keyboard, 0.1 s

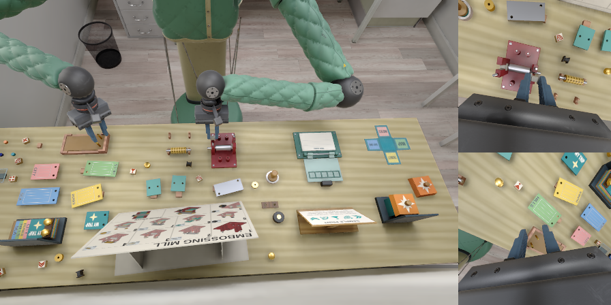R -420 772 418, -4 95 -30, -62 -26 -74, 31. L -32 804 443, 1 95 -31, -100 0 -5, 17. Base. Camera 1722, 3 91 42, 100 -4 0

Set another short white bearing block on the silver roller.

L> x9
